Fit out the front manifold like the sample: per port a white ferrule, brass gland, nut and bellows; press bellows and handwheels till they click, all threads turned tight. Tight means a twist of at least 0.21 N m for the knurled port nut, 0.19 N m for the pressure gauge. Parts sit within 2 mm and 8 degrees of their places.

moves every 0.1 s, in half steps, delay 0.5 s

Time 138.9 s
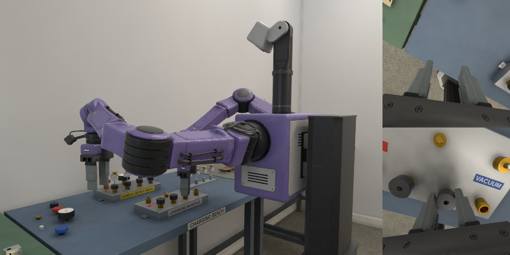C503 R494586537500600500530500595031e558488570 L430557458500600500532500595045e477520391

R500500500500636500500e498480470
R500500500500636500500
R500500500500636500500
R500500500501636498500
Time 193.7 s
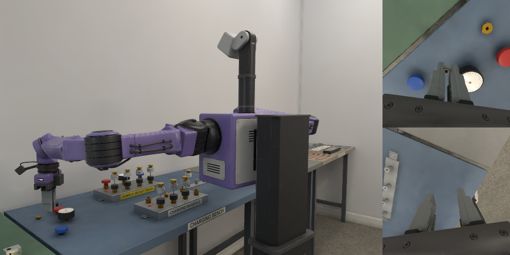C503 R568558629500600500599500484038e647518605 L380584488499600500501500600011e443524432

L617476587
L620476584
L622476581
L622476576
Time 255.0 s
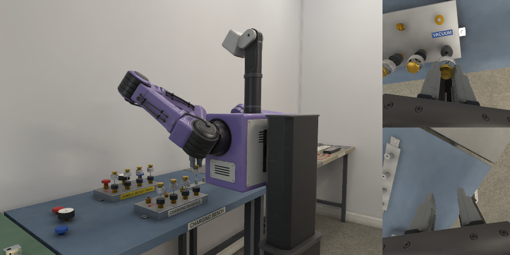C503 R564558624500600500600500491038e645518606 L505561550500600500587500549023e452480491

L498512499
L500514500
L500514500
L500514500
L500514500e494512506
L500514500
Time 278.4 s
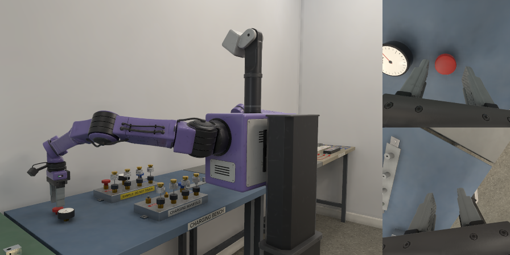C503 R564558624500600500600500491038e645517605 L371590517501600500433500575058e434513466

hold
hold
L500500500500500500460
L500500500500500500460
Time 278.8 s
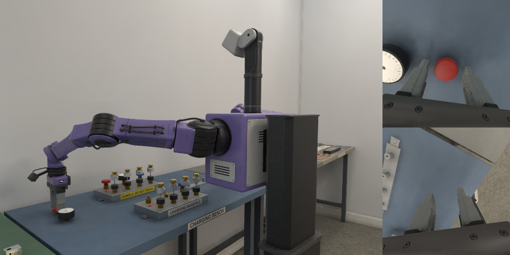C503 R564558624500600500600500491038e645517605 L371596517501600500433500575058e434515467

L500500500500500500460
L500500500500500500490
L501500498500500500490
L500500500500500500490
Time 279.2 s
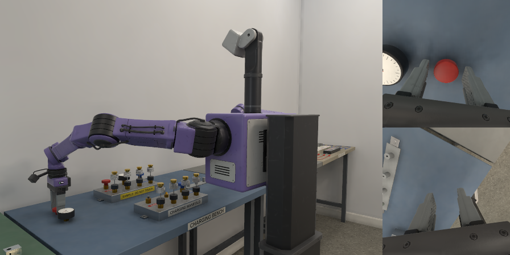C503 R564558624500600500600500491038e645517605 L371597517500600500433500575058e434515467

hold
L500500500
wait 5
L503474499e501494487
L510448499
L538426503
L571420508
L605434510
L626452512
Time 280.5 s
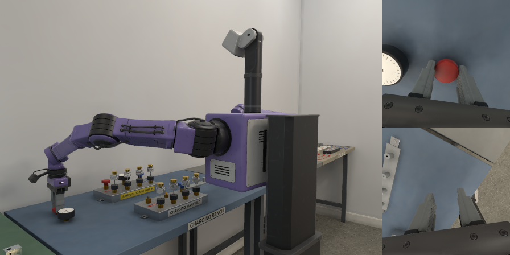C503 R564558624500600500600500491038e645517605 L371597517500600500433500575038e434515467

L636470514e520490425
L642478515
L642480515
L642480515
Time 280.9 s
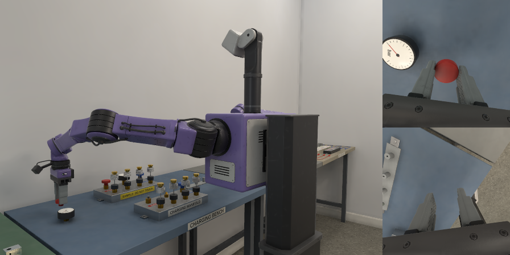C503 R564558624500600500600500491038e645517606 L376587517499600500433499575038e435510460

L643480514
L643480514
L643482514
L643482514e504494493
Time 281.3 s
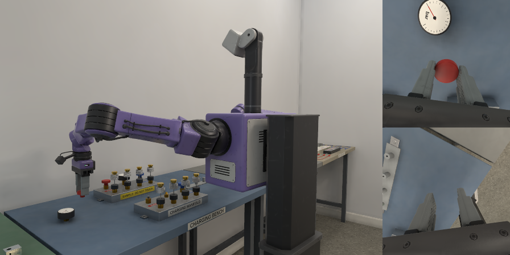C503 R564558624500600500600500491038e645517606 L397580519499600500433499575038e438507447

L641484514
L638488515
L621502511
L601516510
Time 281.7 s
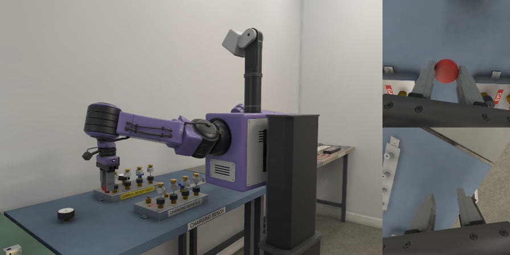C503 R564558624500600500600500491038e645517606 L421577521499600500433499575038e440507441

L565530506
L537534502
L514526500
L504514500501500498500
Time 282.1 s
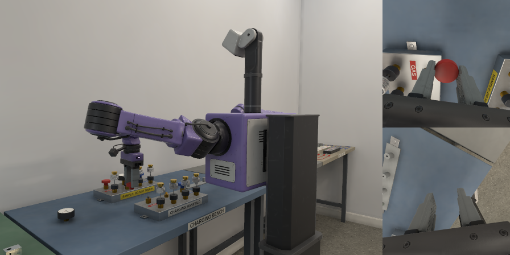C503 R564558624500600500600500491038e645517606 L444574523499600500433499575038e441505441

hold
hold
L500500500
hold
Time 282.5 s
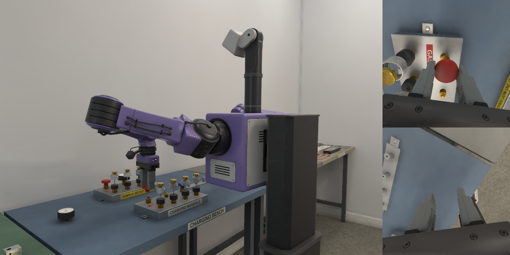C503 R564558624500600500600500491038e645517605 L457577525499600500433500575038e440502445

L498502499
L498506499
L498510499
L500512500
L500514500
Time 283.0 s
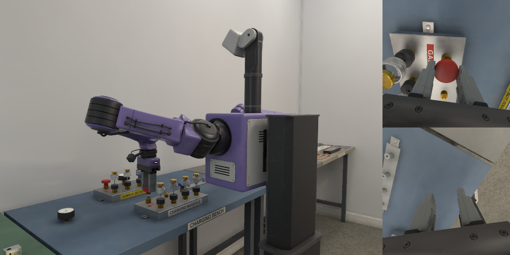C503 R564558624500600500600500491038e645517605 L458579525500600500433500575038e440502445

L500514500
L501514498
L501512498
L500512500
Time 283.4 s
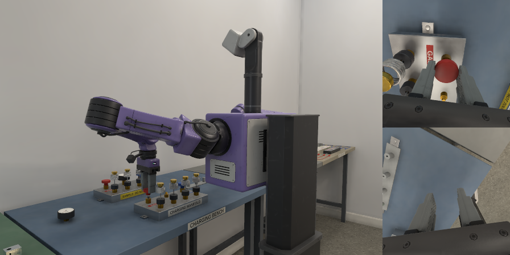C503 R564558624500600500600500491038e645517605 L457581524500600500433500575038e440503446

L500514500
L500514500
L500518500
L500524500
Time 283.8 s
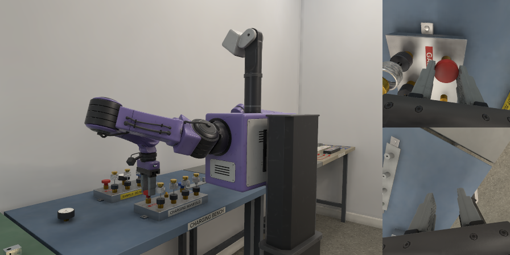C503 R564558624500600500600500491038e645517605 L458583524500600500433500575038e439503446

L497502501500500500500
hold
hold
hold
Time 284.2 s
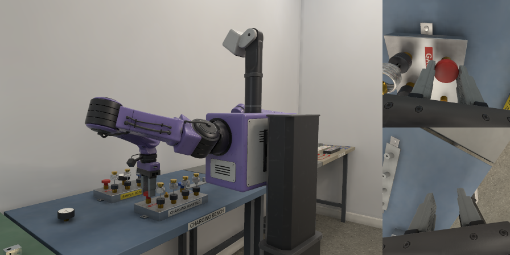C503 R565557623500600500600500491038e645517605 L458583524499600500434499575038e439503447

hold
hold
L500500500
L500500500501500498500
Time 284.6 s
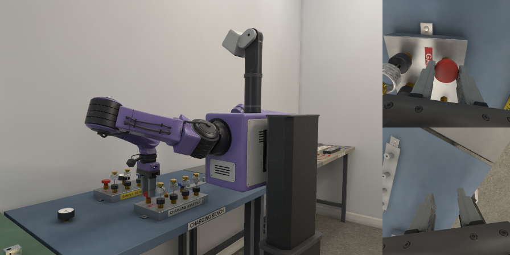C503 R564558624500600500600500491038e645517605 L457584524500600500434500575038e439503447

L500502500
hold
hold
L500502500500500500536
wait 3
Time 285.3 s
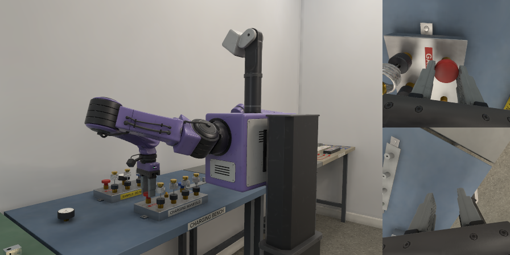C503 R564558624500600500600500491038e645517605 L457584524500600500434500575038e439503447

hold
hold
L500496500
L500478500
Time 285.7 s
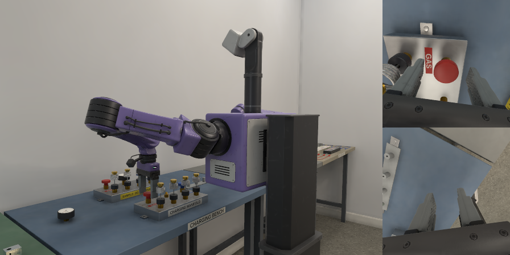C503 R564558624500600500600500491038e645517605 L457584524500600500434500575074e439503447

L498452499500498500500
L495422497500492500500
L487408494500484500500
L459422486500474500500
L429452473500466500500
L406486466500460500500e510540454
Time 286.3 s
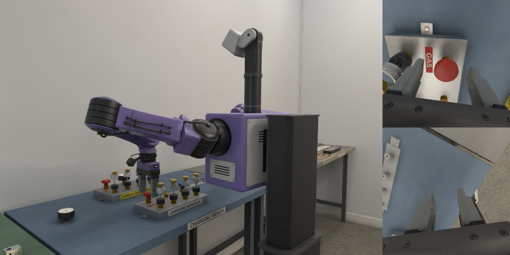C503 R564558624500600500600500491038e645517605 L457581524500600500433500575074e440502446

L394510461500456500500e509548456
L390524460497454501500e506548466
L390530460497454501500e506540473
L390530460499456502500e506530480
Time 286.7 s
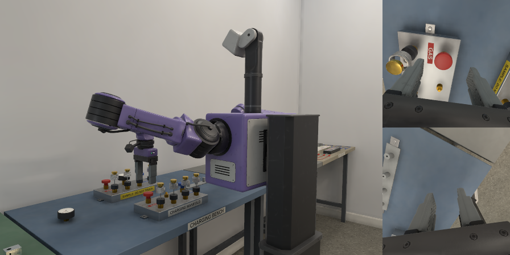C503 R565558624500600500600500491038e645517605 L454569523500600501426500568074e442500442

L390530460499456502500e504522486
L390530460499456502500
L390530460499454502500
L390530460499454502500
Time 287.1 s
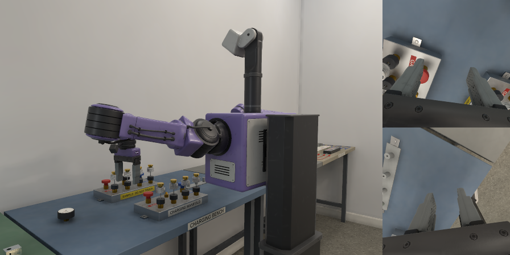C503 R564558624500600500600500491038e645517605 L436570517501600501412500547074e443507434

L390530460499456502500
L391528459499456502500
L393528460499456502500
L404532464501456503500
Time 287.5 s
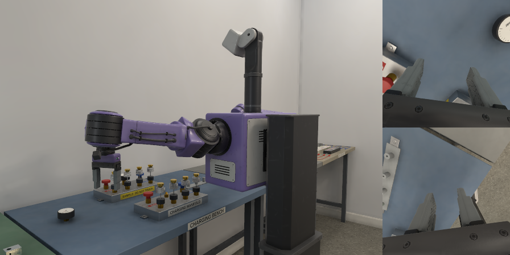C503 R564558624500600500600500491038e645517605 L418574511500600500403500523074e444512432

L420534472501456503500
L445534482501456503500
L469532489499458502500
L484522495499470502500
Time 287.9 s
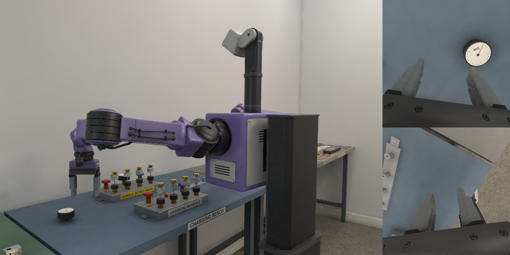C503 R564558624500600500600500491038e645517605 L400579505501600500400501497074e443511434

hold
hold
hold
hold
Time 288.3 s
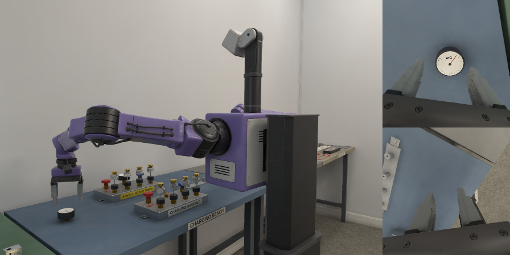C503 R564558624500600500600500491038e645517605 L387585500500600500404500472074e441509438

L502520501
L502540504
L503550502
L502544501
L500528500
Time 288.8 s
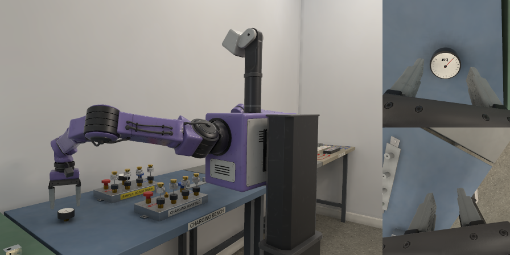C503 R564558624500600500600500491038e645517605 L386587500500600500407500463074e440509440

hold
hold
hold
hold
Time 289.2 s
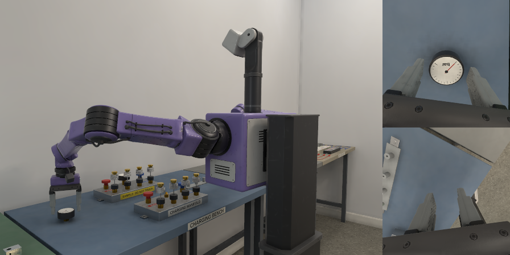C503 R564558624500600500600500491038e645517605 L386593500500600499407500463074e439509442

L500500500500498500477
hold
hold
hold
hold
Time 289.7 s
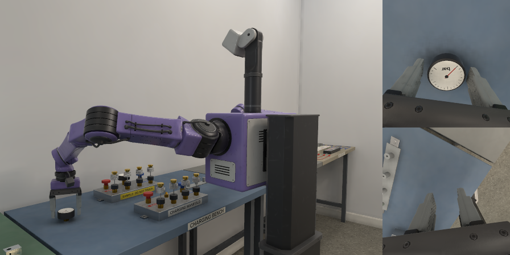C503 R564558624500600500600500491038e645517605 L386595500500600500407499463074e439510443

hold
L505474503e506502487
L515450507501496498500
L543432523501494498500
L573428538500494500500
L601438550500494500500
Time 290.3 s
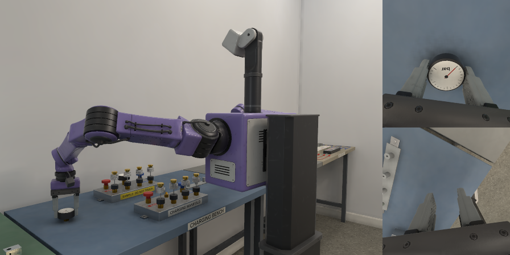C503 R564558624500600500600500491038e645517605 L386595500500600500408499462057e439510443

L615448557500494500500
L622456562501492498500e506490490
L624458563501492498500
L624460563499492497500
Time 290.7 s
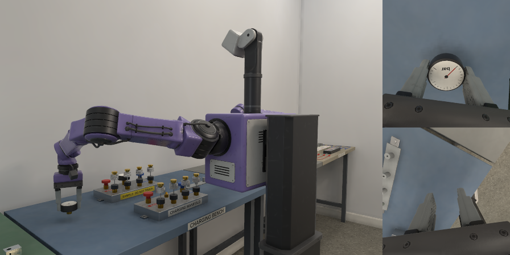C503 R564558624500600500600500491038e645517606 L392586503500600500409500460057e441509439

L625460561499494497500
L625460561499494497500
L626462562501494498500e499448542
L628468563501492498500e499442557
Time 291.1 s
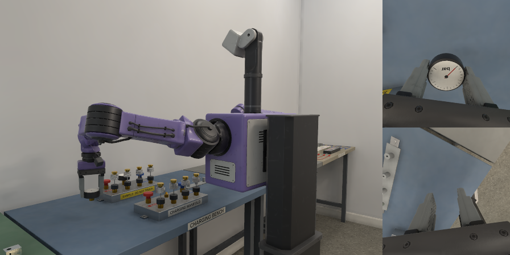C503 R564558624500600500600500491038e645517606 L409579512499600500410499456057e442507436

L628478563501492498500e502438568
L630488564501492498500e504436579
L630496564501494498500e507440593
L628508563499494497500e509446601
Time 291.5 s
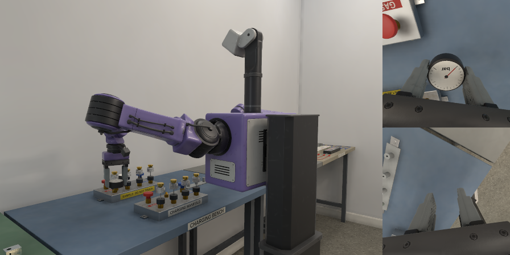C503 R564558624500600500600500491038e645517606 L429572522499600500412500453057e442501440

L622520562499494497500e511456609
L604538553501492498500e510472604
L581550540501492498500
L550554522501492498500
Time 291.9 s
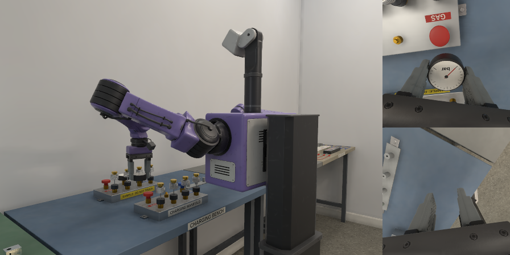C503 R564558624500600500600500491038e645517606 L450569532499600500414499449057e443491450

L526548512
L509532504501496498500
hold
hold
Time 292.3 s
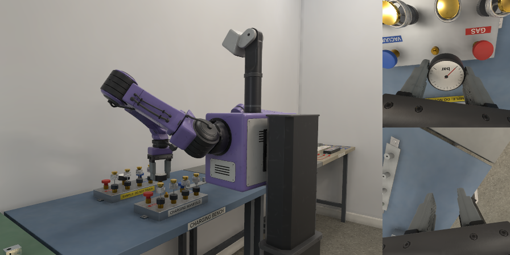C503 R564558624500600500600500491038e645517605 L469572541499600500416499445057e445482467

hold
hold
L501506498
L501514498
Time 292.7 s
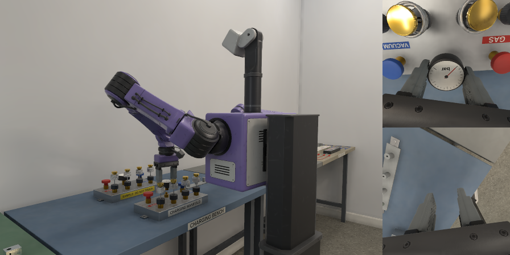C503 R564558624500600500600500491038e645517605 L474580543500600500418500443057e445483476

L501518498
L501516498
hold
hold
hold
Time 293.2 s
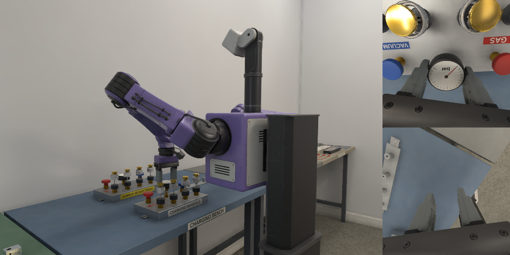C503 R564558624500600500600500491038e645517605 L474580543500600500418500443057e445483477

L502504501500544500500e487522494
L502504501500588500500
L502504501500622500500e474548485
L502504501500636500500
L502504501500640500500
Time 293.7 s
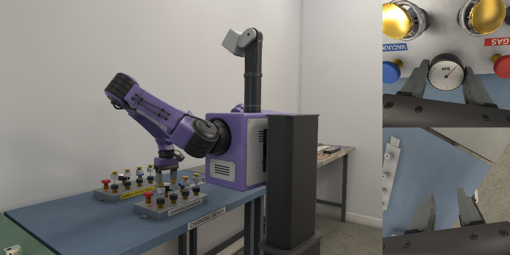C503 R564558624500600500600500491038e645517605 L474582543500600500418500443057e445483478

L502504501500640500500e479544489
L502504501500640500500
L500504500500640500500e481544488
L500504500500640500500
